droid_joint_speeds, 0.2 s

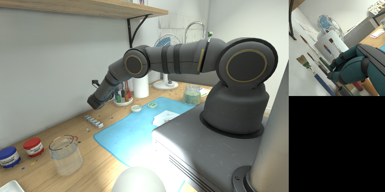R joints -28 82 -5 50 89 -86 39, 658 50 906, 92 -39 1, -39 -92 9, 2, tips 13 32 105, 20 47 105, 6 45 106. Torso joints 545. Base. Camera -58 366 1128, 75 -54 -39, -60 -80 -6

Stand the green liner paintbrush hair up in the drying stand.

[0.02, 0.33, 0.02, -0.37, -0.01, -0.01, -0.03, 1.00, 0.000, 0.000, 0.000, 0.000, 0.000, 0.000, 0.000, 0.000, 0.000, 0.000, 0.000, 0.000, 0.00]
